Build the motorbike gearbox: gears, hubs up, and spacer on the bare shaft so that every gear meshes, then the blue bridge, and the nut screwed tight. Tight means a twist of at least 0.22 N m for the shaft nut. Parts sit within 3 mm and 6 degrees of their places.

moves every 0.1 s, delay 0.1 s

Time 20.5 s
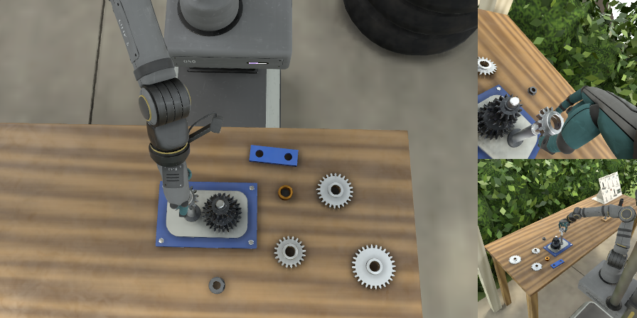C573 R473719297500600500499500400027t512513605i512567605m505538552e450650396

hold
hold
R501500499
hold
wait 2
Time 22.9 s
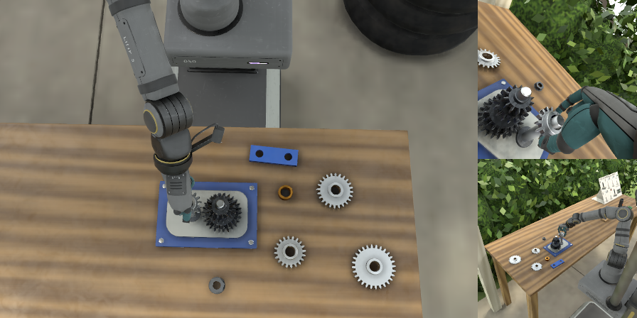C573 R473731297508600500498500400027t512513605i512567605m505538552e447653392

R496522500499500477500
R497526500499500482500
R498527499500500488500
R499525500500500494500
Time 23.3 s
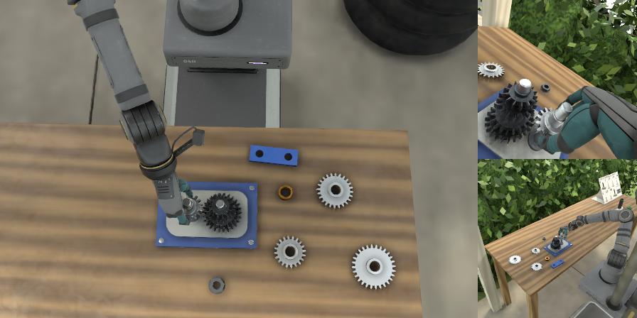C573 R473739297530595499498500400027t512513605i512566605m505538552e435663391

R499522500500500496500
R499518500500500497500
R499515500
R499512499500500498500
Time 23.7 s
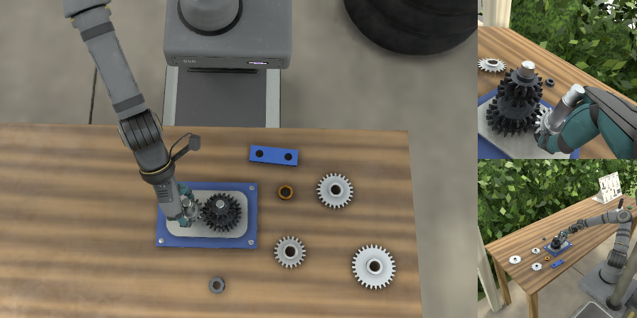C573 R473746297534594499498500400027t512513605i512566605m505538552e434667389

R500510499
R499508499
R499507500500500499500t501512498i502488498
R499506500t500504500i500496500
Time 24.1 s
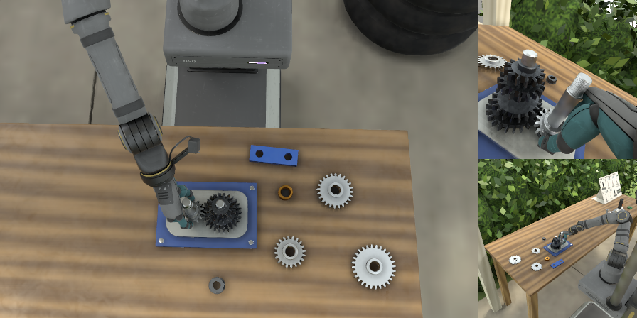C573 R473749297535594499498500400027t512513605i512566605m505538552e433668388

Rt500499500i500501500
Rt500499500i500501500
Rt500499500i500502500
Rt500498500i500502500
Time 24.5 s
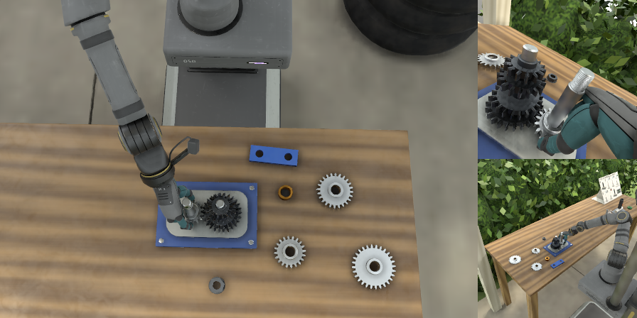C573 R473750297535594499498500400031t512510605i512569605m505538552e433669388

Rt500494500i500505500m500500502
Rt500490500i500510500m500499505
Rm500499507
Rt500496500i500504500m500499506
Ri500499500m500500505
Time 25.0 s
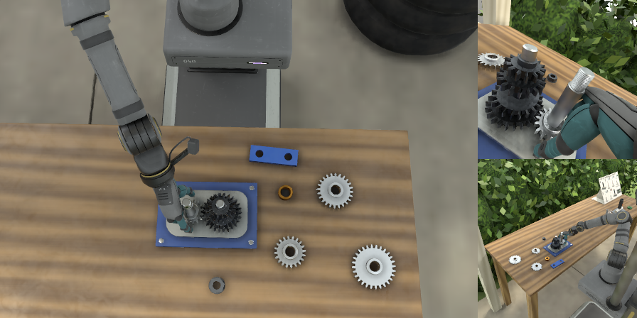C573 R473750297535594499498500400044t512501605i512578606m505536559e433669388

hold
Rm500500502
hold
Rm500500501
R494493500
R485483500t500497500i500503500
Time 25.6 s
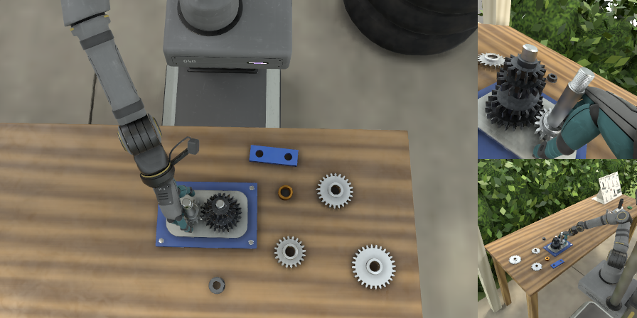C573 R473750297535594499498500400043t512502605i512577606m505536562e433669388

R482468499500500501500t500494500i500506500
R485454499500500502500e493498520
R496445497500500504500e503488515
R507440496500500506500
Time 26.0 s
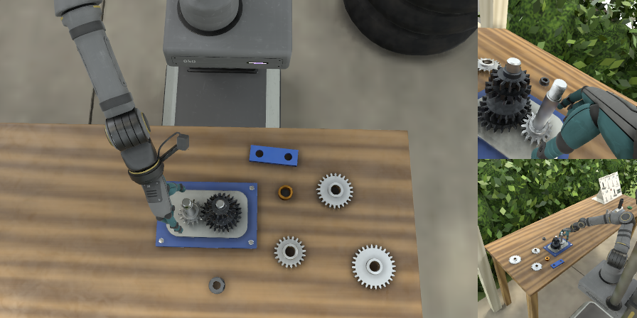C573 R468739296534594499498500400051t512496605i512582606m505536562e430668395

R521444494500500507500
R531451492500500508500
R542465489500500508500
R551478486501500508500
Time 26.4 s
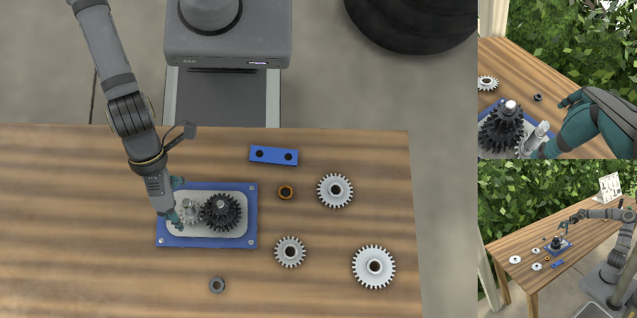C573 R474721294526597499498499400052t512495605i512583606m505536562e439659394

R557494485501500507500e538484472
R559506484500500507500e538490468
R556520485500500507500
R553530486499500508500
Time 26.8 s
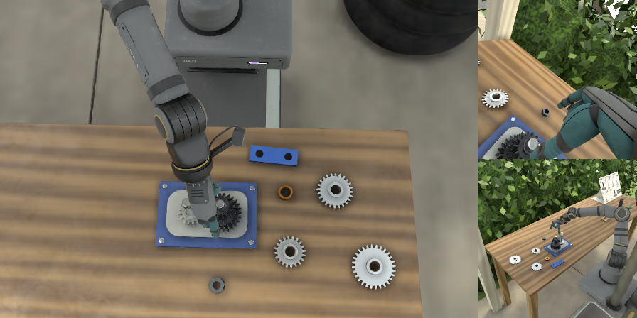C573 R493719290517598500498500400052t512495605i512583606m505536562e452654383

R550538487500500508500
R548543487500499508500
R547546487500500508500e534521460
R546547487499500508500
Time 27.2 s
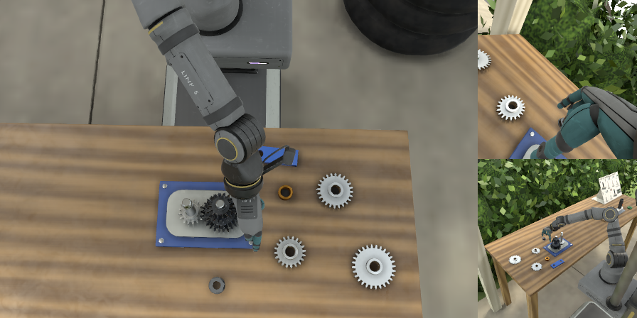C573 R510732285508600500498501400052t512495605i512583606m505536562e465658371

R540542489499500507500
R532533492499500505500
R520521495500500503500
R509511498
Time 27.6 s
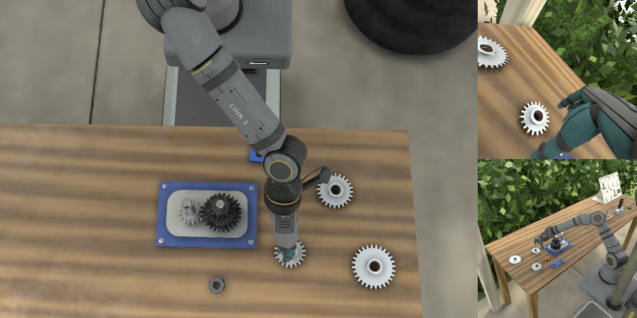C573 R523745282501600500498500400052t512495605i512583606m505536562e474665361

hold
hold
R499500500
hold
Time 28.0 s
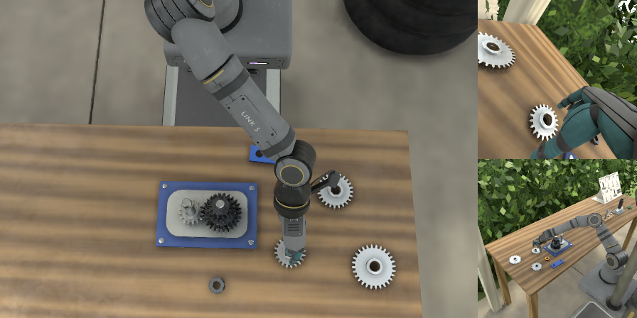C573 R525747281500600500498500400052t512495605i512583606m505536562e475666361

R499502498
R499508492500503500500
R498513487499505500500
R498517486499505500500
R498517490499504500500
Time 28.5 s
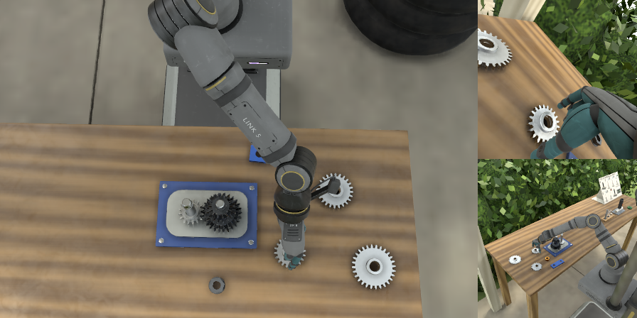C573 R524751278500600500494500400052t512495605i512583606m505536562e477670358

R499516495
R499513498t500503500i500497500
R499509499t500504500i500496500
hold
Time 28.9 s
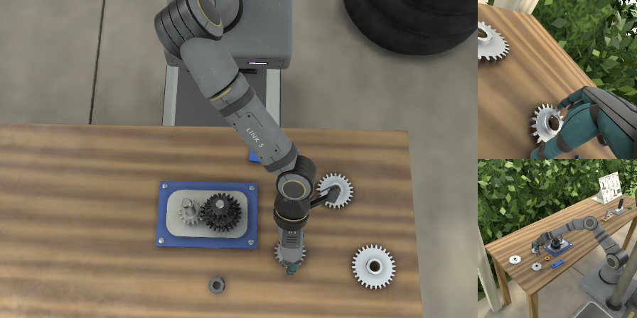C573 R524756277500600499492499400048t512498605i512580606m505536562e478672356

Rt500503500i500497500
Rt500503500i500497500
Rt500504500i500497500
Ri500497500
Rt500504500i500497500
Ri500497500
Rt500504500i500501500
hold
Rt500504500
Ri500501500
Ri500497500
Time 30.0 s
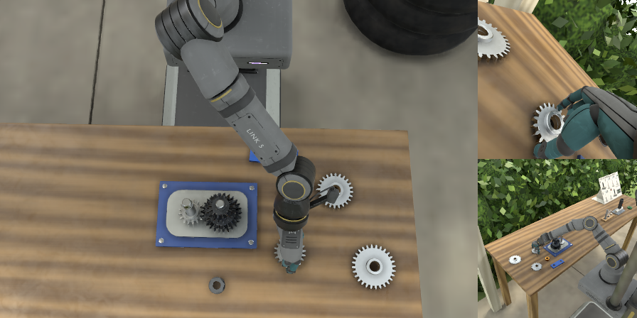C573 R524756277500600499492499400040t512503604i513575606m505536562e478672356

Rt501510500i501490500m500500498
Rt501515500i501485500m500500497
Rt501515500
Rt501517499i501485499m500500497
Rm500500497
hold
Rm500500497
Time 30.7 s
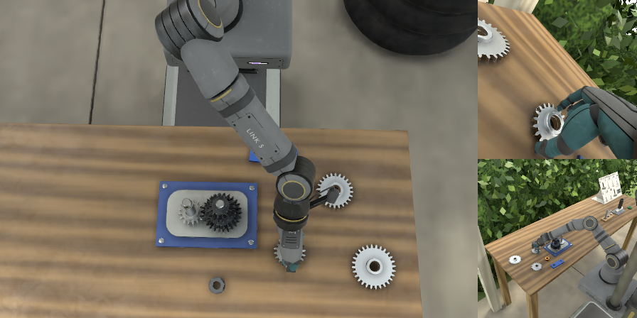C573 R524756277500600499492499400036t513506605i513572606m505537557e478672356

R500499500
R500498500
R500496500m500500498
R500492500
R499488500
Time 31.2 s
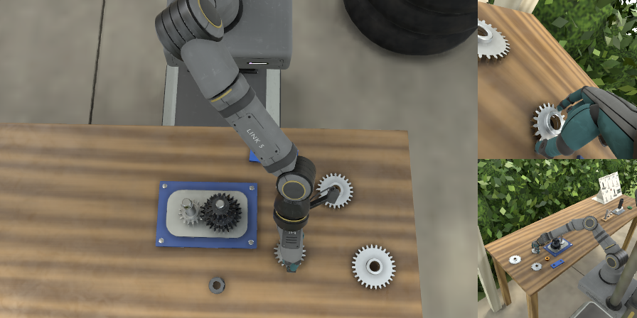C573 R524755276500600499492499400036t513506605i513572606m505537554e478672356

R498481500m500501499
R497473501e493491506
R491464503
R482457507500499500500
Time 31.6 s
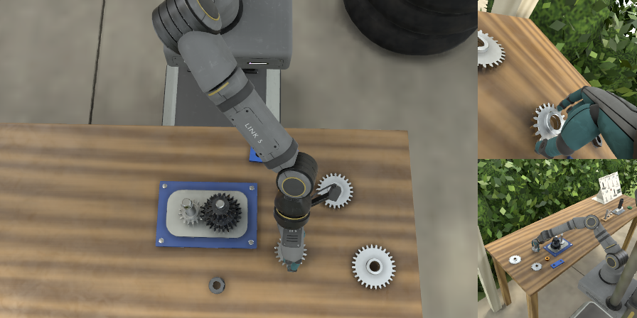C573 R523748277500600499492499400036t513506605i513572606m505537553e476669359

R472453511
R464452514500498500500
R460454516
R458454517501498500500e475475535
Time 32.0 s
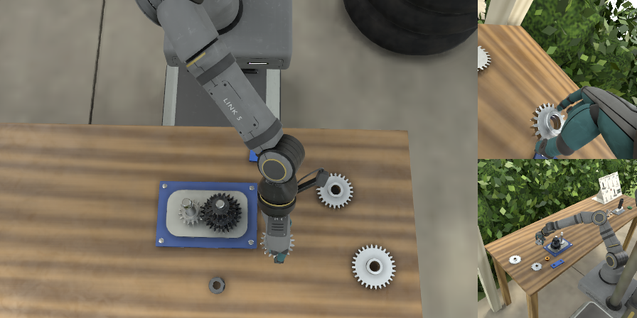C573 R513732281500600499494499400036t513506605i513572606m505538553e469659368

R457457517e476478536
R456460518501498500500e478481536
R452471519e480483537
R448483520500498500500e480486536
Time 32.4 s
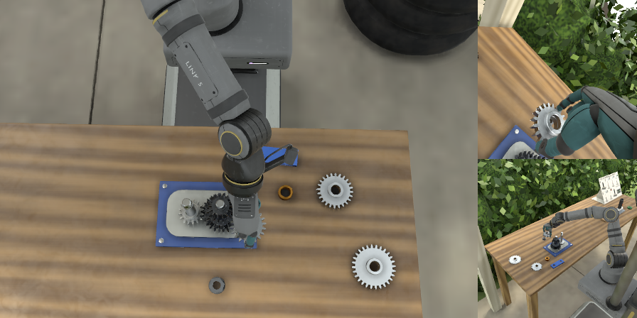C573 R498719287500600499496499400036t513506605i513572606m505538553e461652381

R444495521e480490535
R443502522501498500500e479494532
R450505520e481498527
R460505516e484500521
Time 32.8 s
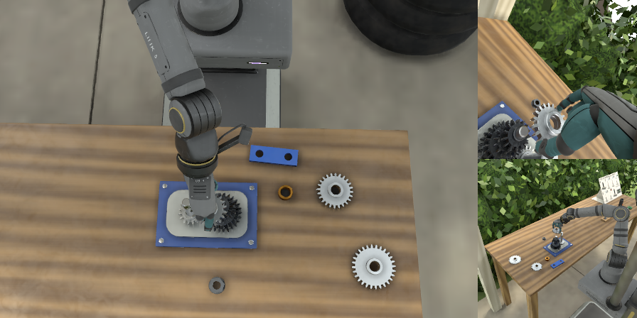C573 R480718294500600499498499400036t513506605i513572606m505538553e455649392

R474503510500499500500e489501513
Re494501507
hold
hold
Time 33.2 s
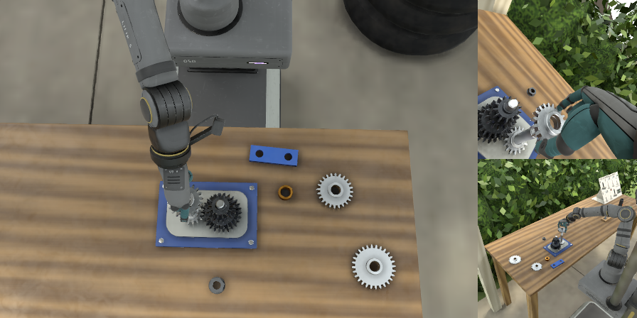C573 R473719296500600499499499400036t513506605i513572606m505538553e452649395

R499500500
R499504501501501500500
R499509501
R500512501
R500513500
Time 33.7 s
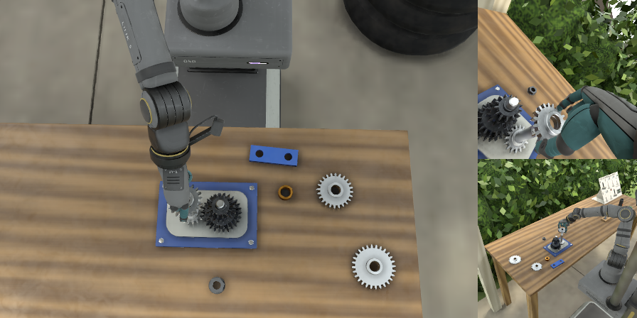C573 R473721297500600500498500400036t513506605i513572606m505538553e452649395

R500513500
R500513500
R500512500
R499511500
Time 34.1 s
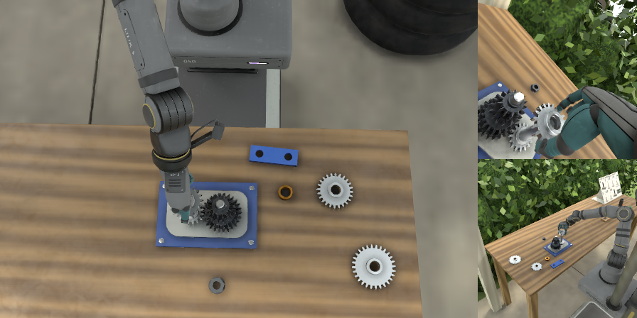C573 R473726297500600500498500400036t513506605i513572606m505538553e453649393

R500509500
R499508500500500499500
R500505500
hold
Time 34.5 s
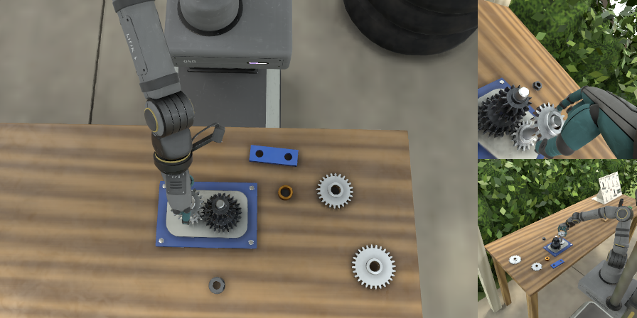C573 R473729297500600500498500400036t513506605i513572606m505538553e453650392

hold
hold
R498505500500500492500
R497511500500500485500
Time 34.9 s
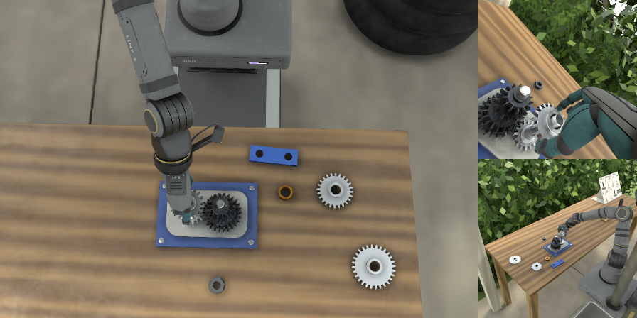C573 R473730297502600500498500400036t513506605i513572606m505538553e452650392

R495517500499500478500
R495520500499500477500
R496522500499500482500e464531500
R497522500499501489500e477524497
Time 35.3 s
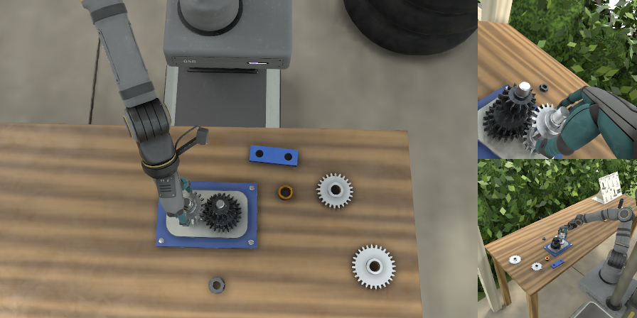C573 R473737297527596500498500400036t513507605i513572606m505538553e439660392

R498520500500500494500e488515496
R499517500500500496500e493510495
R499513500e495507496
R499510500500500498500e496506497
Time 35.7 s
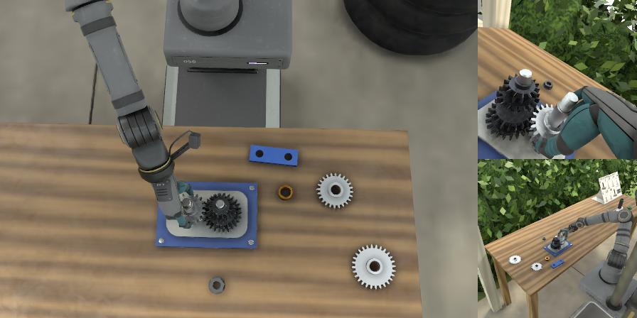C573 R473743297532595500498500400036t513507605i513572606m505538553e435664390

R499509500e497505497
R499508500t500511500i500489500e497505498
R499506500500500499500t500504500i500496500e498503498
R499504500t500499500i500501500e499502499
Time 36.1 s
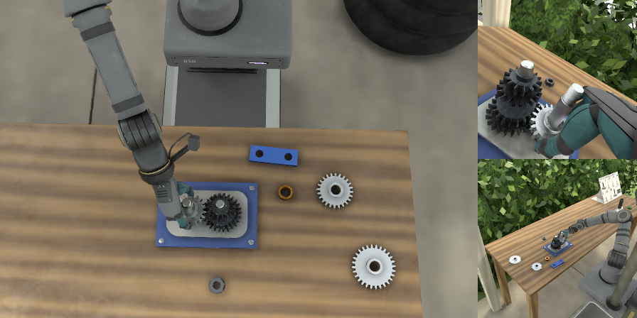C573 R473746297533594500498500400037t513506605i513573606m505538553e434666389

Rt500499500i500501500e500501500
Rt500498500i500501500
Rt500498500i500502500
Rt500494500i500505500m500500501
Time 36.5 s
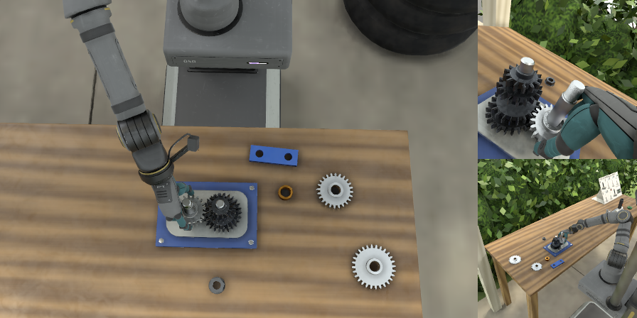C573 R473746297534594499498500400041t514504605i513576606m505538553e434666389

Rt499491500i499509500m500499505
Rt499493500m500500505
Ri500503500m500500505
Ri500499500m500500505
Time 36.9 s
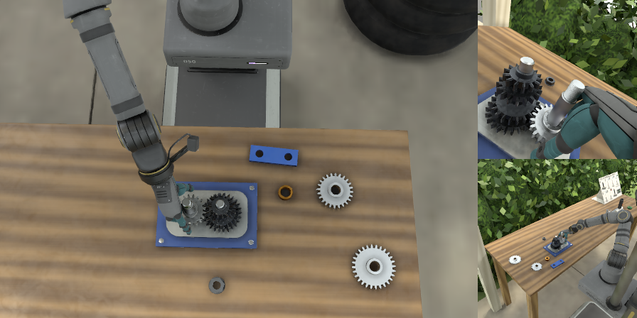C573 R473746297534594499498500400053t513495605i513584605m505537558e434666389

Rt500501500i500498500
hold
hold
R492490500m500500501
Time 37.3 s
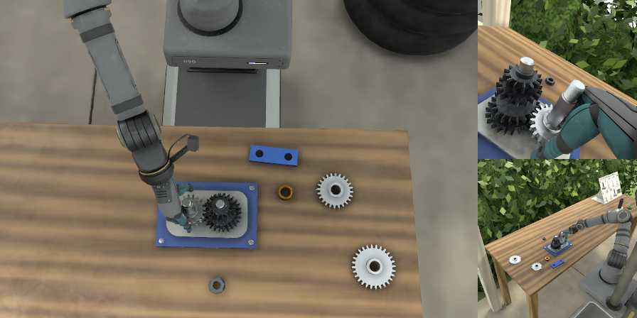C573 R473746297534594499498500400049t513496605i513579607m505537562e434666389

R484479500500501500500t500502500i500506499
R483465502500504500500t500507500
R489455503500508500500t500511500
R504449505500513500500t500511500e523467520
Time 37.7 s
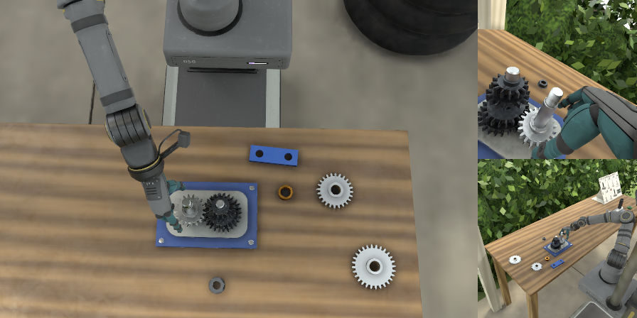C573 R468736297534594498494500400046t513502605i513585605m505537562e434664395

R518450506500517500500t500510500e539457518
R534459509500519500500t500501500i500493501e556452514
R545471511500520500500i500497500e571452511
R554485513501520500500t500501500i500493500e584458509
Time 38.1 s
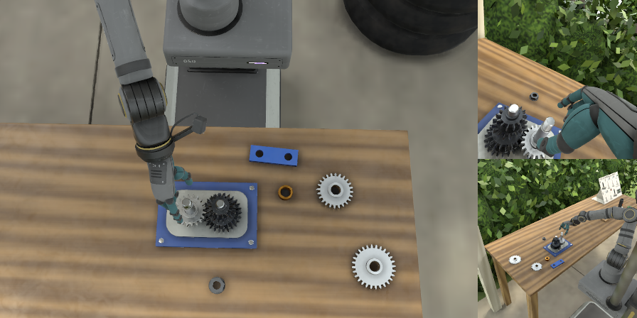C573 R477721300532594491473500404038t513508605i513580606m505537562e450648401

R559495513501520500500t500501500i500491500
R560504513501520500500i500489500
R559508514500520500500t500501500i500490500
R555513513500520499500i500497500
